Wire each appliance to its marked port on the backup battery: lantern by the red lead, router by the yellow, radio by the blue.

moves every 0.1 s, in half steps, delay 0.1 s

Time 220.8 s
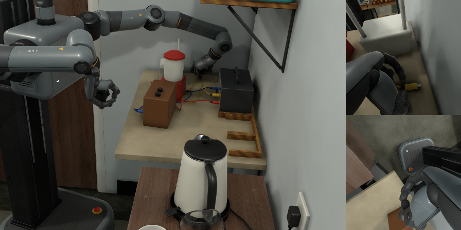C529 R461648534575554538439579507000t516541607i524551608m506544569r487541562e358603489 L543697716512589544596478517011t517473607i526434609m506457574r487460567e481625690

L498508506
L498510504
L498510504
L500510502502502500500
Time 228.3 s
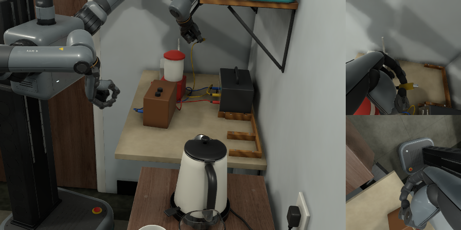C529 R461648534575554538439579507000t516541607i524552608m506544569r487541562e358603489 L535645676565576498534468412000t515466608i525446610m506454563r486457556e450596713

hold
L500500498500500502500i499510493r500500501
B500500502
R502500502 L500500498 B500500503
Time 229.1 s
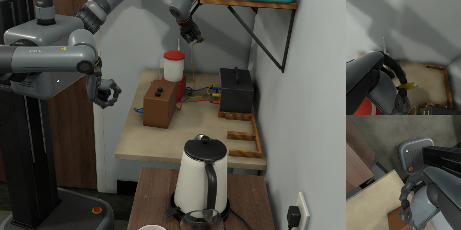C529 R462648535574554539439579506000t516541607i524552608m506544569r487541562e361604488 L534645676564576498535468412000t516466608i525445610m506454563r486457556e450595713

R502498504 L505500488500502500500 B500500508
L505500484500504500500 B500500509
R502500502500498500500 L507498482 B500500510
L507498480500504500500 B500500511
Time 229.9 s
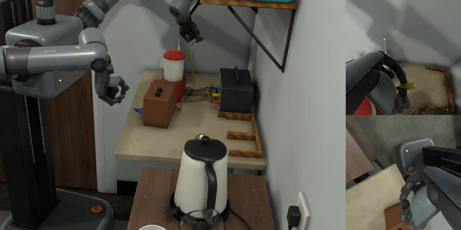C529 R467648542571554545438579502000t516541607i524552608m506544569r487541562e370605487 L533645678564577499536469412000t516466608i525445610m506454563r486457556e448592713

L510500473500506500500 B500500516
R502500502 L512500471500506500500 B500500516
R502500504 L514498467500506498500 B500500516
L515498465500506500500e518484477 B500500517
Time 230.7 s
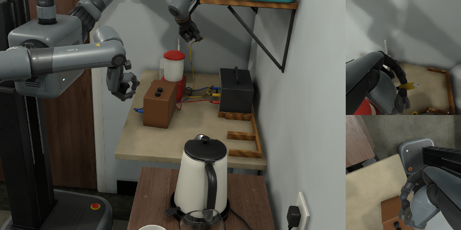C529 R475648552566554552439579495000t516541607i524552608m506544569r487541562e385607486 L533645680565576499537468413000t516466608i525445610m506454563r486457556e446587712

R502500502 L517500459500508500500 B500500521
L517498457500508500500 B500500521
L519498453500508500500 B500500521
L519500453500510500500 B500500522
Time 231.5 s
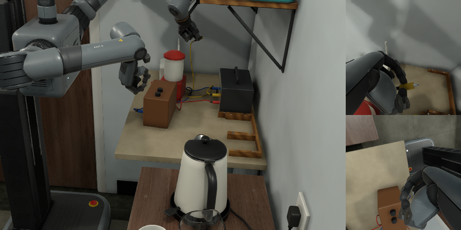C529 R482648567557554561440579486000t516541607i524552608m506544569r487541562e403608488 L532645682565576501538468413000t516466608i525445610m506454563r486457556e443585710

L520498449498510500500e522492468 B500500523
L520500447498510500500 B500500524
R500500500 L520498449500510500500 B500500525
R502500502 L522500451500510500500 B500500525
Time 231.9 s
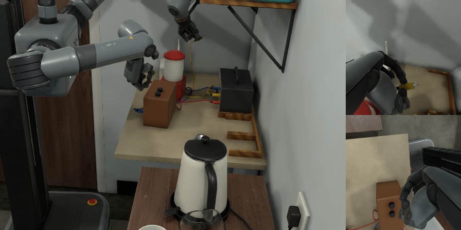C529 R486648575552555566441579481000t516541607i524552608m506544569r487541562e413608490 L532645681565576500538468413000t516466608i525445610m506454563r486457556e442584708

L522500449500510500500t502490496 B500500525
L522500447500510500500 B500500525
L522500447500510500500 B500500525
L522500447500510500500 B500500524
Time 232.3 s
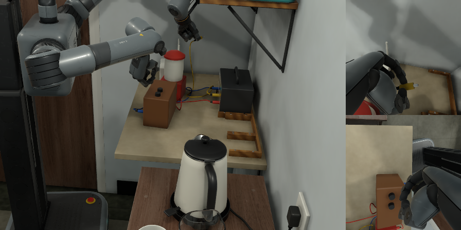C529 R489648584547555569443579477000t516541607i524552608m506544569r487541562e423609493 L532645682564576501538468413000t515466608i525446610m506454563r486457556e440584706

L522498445500510498500 B500500524
L522500447500510498500 B500500525
L522500449500510500500 B500500525
L522500449500510500500 B500500524
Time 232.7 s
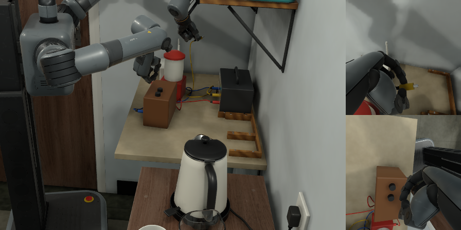C529 R490648592542554573445579473000t516541607i524552608m506544569r487541562e432609497 L532645682565576501538468413000t515466608i525446610m506454563r486457556e439585704

L522500447500510500500e518498467 B500500523
R498500498 L522498447498510500500 B500500524
R498500498 L520498447500510500500 B500500524
L520500451500510500500 B500500523
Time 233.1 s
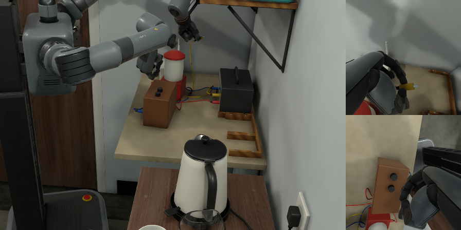C529 R492648600536554576447579469000t516541607i524552608m506544569r487541562e440608501 L532644682565576500538468413000t515466608i525446610m506454563r486457556e437585702

R500498500 L522500451500510498500 B500500522
R500500498 L522500451500510498500 B500500522
L520500451500510500500 B500500521
R498500498500502500500 L517498453500510500500 B500500521
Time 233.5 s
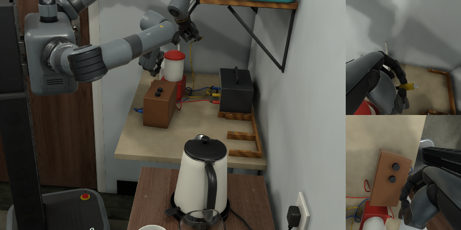C529 R492648608531554578449579465000t516541607i524552608m506544569r487541562e447608506 L532645682565576500538468413000t515466608i525446610m506454563r486457556e436586699

L517498455500508500500 B500500520
R500498498 L519500455500508500500 B500500520
L519500457500508500500 B500500519
R500500498 L517500459500508498500 B500500519
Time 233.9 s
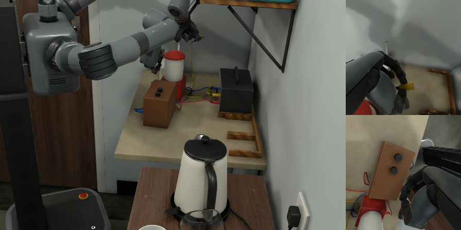C529 R492648615526554580451579462000t516541607i524552608m506544569r487541562e453608510 L532645681564577500537469413000t515466608i525446610m506454563r486457556e434588697

R498500498 L517500459500508498500 B500500518
R498500498 L515500459500508500500 B500500517
R500500496t501501499 L515498461500508500500 B500500516
R500500496500502500500 L515498463500508500500 B500500515
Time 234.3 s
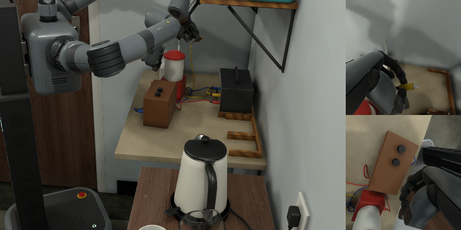C529 R492648621522554581454579460000t516541607i524552608m506544569r487541562e458607515 L533645680565576500537469413000t515466608i525446610m506454563r486457556e433590694

R500500496 L515500465500506500500 B500500514
L514500467498506500500 B500500514
R500500498 L512500471498506500500 B500500513
R500500498 L510500473500506498500 B500500512
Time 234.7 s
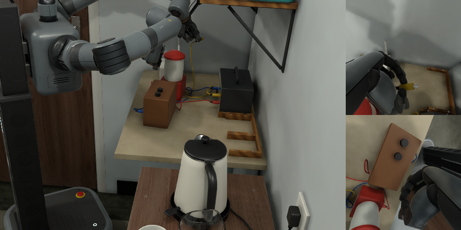C529 R492648625519555582455579458000t516541607i524552608m506544569r487541562e461606518 L533645679564576499536468412000t515466608i525446610m506454563r486457556e432591692

R498500496 L510500473500506498500 B500500511
R498500496500502500500 L510498473500504500500 B500500510
R500500496 L510498475500504500500 B500500509
L510500477500504500500 B500500508
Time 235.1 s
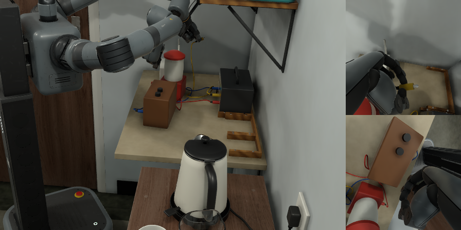C529 R491648629517555582456579457000t516541607i524552608m506544569r487541562e464606520 L533645679565576499536468412000t515466608i525446610m506454563r486457556e431593690

R500500496 L507500480500504500500 B500500507
R500498496 L507500484 B500500506
R500498496500502500500 L505500486500502500500 B500500505
L505500486500504500500 B500500504
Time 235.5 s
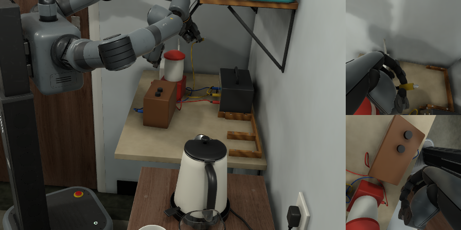C529 R491648630515555582457579456000t516541607i524552608m506544569r487541562e464605522 L534645678565576499536468412000t515466608i525446610m506454563r486457556e431594688

R498500498t501502499 L505500488 B500500503
R500500496 L503500492
R500500496 L501500492
R500500496500502500500 L502498494500502500500
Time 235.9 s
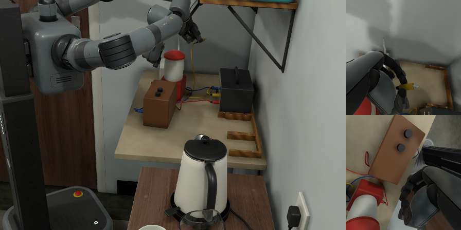C529 R491648631515555582457579456000t516541607i524552608m506544569r487541562e464604522 L534645677565576498535468412000t515466608i525446610m506454563r486457556e431594687

R498500496 L502498494
hold
hold
hold
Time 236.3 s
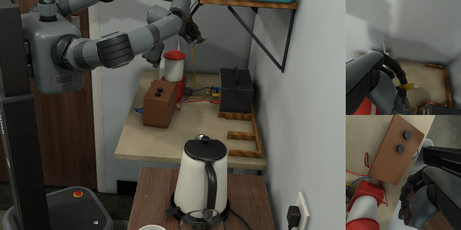C529 R491648630516555582457579456000t516541607i524552608m506544569r487541562e463603522 L535645675565576498534468412000t515466608i525446610m506454563r486457556e432595686

hold
hold
R521486493498510522500 L479498513506496494500
R541472487497522544500 L456498527511494489500
R551470486496528554500 L439496538515492485500
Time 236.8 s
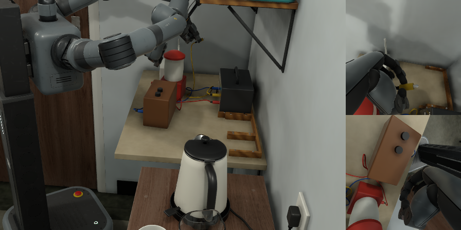C529 R494646629514557581446573458000t516541607i524552608m506544569r487541562e465604522 L532644677567574501535470411000t515466608i525446610m506454563r486457556e431593688

R555470486498528558500 L427496543519488483500t504489495i499512492
R555472486502526558500 L421496538523486484500t504487494i499513491
R555474482506528557500 L418498530523486484500t505485492i499515489
R556478480508528557500 L416500520523486484500t505483492i499516488
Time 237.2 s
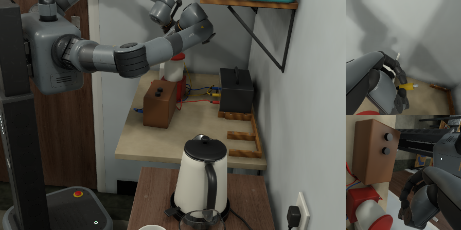C529 R506640625504561579413541473000t516541607i524552608m506544569r487541562e474613527 L516643686575564517539478410000t515466608i525446610m506454563r486457556e421582696

R554482480512528555500 L421502514523488484500t505481490i499518486
R545486485513524547500 L433502509521488487500
R535490489509520535500 L450500504517490491500i499519485
R521494493505512518500 L474500504510494495500
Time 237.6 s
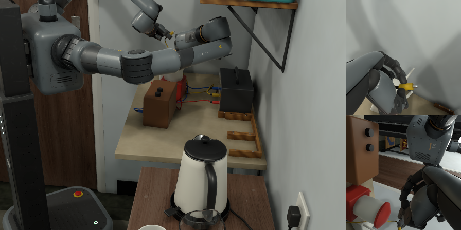C529 R516636621497555583400505493000t516541607i524552608m506544569r487541562e478619530 L500643689580551533544488411000t513465607i525446610m506454563r486457556e415575695

R506498498502504506500
hold
L500500500
hold
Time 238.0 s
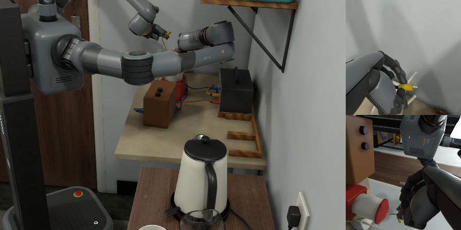C529 R518635621496554584400500496000t516541607i524552608m506544569r487541562e479620530 L498643690580549535545490412000t513465607i525446610m506454563r486457556e414574694

hold
hold
hold
hold
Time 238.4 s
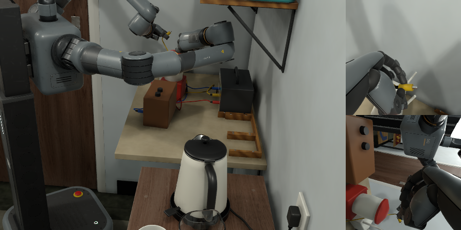C529 R518635621497554584400500496000t516541607i524552608m506544569r487541562e479620530 L498643690580549536546490412000t513465607i525446610m506454563r486457556e414574694

hold
hold
R500500502 L500500498t509482490 B500500502
R500500504 L500500496 B500500504
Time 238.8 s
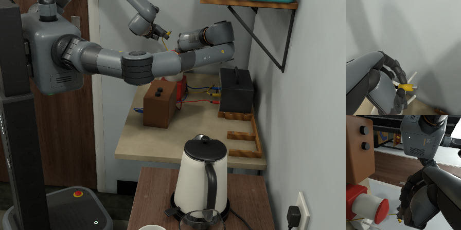C529 R518635621497554584400500496000t516541607i524552608m506544569r487541562e479620530 L498643690580549536546490412000t513465607i525446610m506454563r486457556e414574694

R499500508500498500500 L502500496500502500500 B500500508
R499500512 L504500494 B500500511
R499500514500498500500 L505500490500502500500 B500500513
R499498512500498500500 L507500486500504500500 B500500515
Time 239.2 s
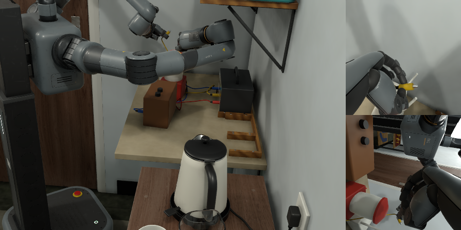C529 R518636626494554584400500493000t516541607i524552608m506544569r487541562e482620533 L497644691579549537547490412000t514465608i525446610m506454563r486457556e413575694

R499498510500498500500 L511498481500506500500 B500500517
R497500508500498500500 L514498477500506500500 B500500518
R497500508 L516500475500506500500 B500500519
R500500506 L518500473500506500500 B500500521
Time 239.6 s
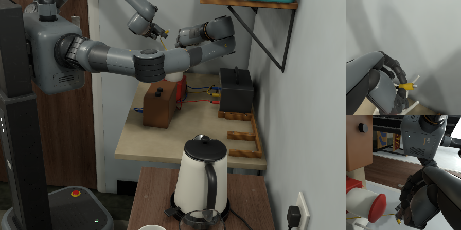C529 R516635636488554583401500486000t516541607i524552608m506544569r487541562e487622540 L496643693579549538548490413000t514465608i525446610m506454563r486457556e411575694

R500500506500498500500 L520500469500508500500 B500500522
R498500506 L520500469500508500500 B500500523
R498500504 L520500467500508500500 B500500523
L523498466500510500500e512502477 B500500523
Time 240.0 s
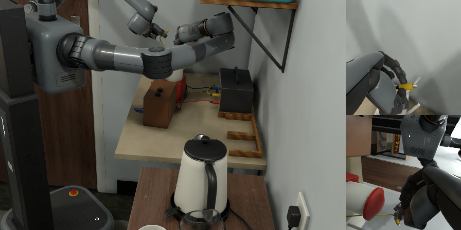C529 R514636646481554582402500478000t516541607i524552608m506544569r487541562e492622549 L495644694578549539549490413000t514465608i525446610m506454563r486457556e408576693

L523498464500510500500 B500500522
L523498464500508500500 B500500521
R500498498 L523500464500508500500 B500500520
R500498496 L520500467500510500500 B500500518
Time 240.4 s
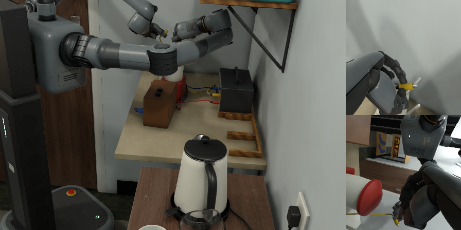C529 R511635655476554581404500471000t516541607i524552608m506544569r487541562e496622557 L495643694578549539549490414000t514465608i525446610m506454563r486457556e406577690

R500500494500502500500 L520500469500510500500 B500500517
R500500494 L518498471500508498500 B500500515
R503500492 L516500473500506498500 B500500513
R503500492500502500500 L516500477500506500500 B500500510
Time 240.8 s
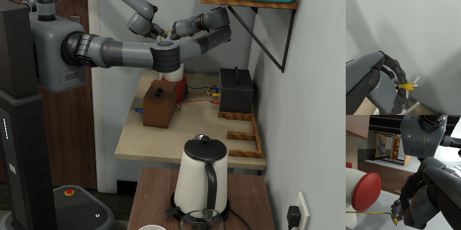C529 R510635661472554580405500467000t516541607i524552608m506544569r487541562e499622562 L496643693579549538548490413000t514465608i525446610m506454563r486457556e405578689

R503500490 L514500479 B500500507
R503500488500502500500 L509500483500504500500 B500500505
R505498488500502500500 L507498486500504500500
R503498490500502500500 L505498490500504500500
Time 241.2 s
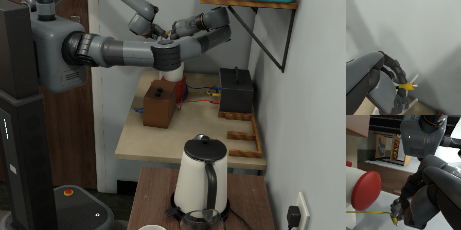C529 R510635661472554580406500467000t516541607i524552608m506544569r487541562e499621563 L497643691579549537547490412000t514465608i525446610m506454563r486457556e405580687

R503500492500502500500 L505500492
R502500494500502500500 L504500494
hold
hold
